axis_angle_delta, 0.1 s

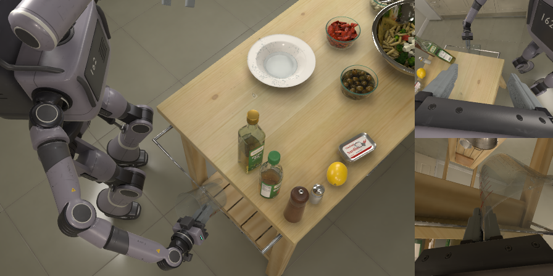R 504 -401 798, 45 84 -32, -86 31 -40, 10. L 417 74 1222, -11 -73 -67, -75 51 -43, 94. Camera 609 -853 2116, -8 48 -88, 100 6 -6

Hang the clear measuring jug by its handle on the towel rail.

right position: 0.2 0.1 -0.2; rotation: 1.00 0.02 0.04 0.2; gripper: 0.0
left position: 0.0 0.0 0.0
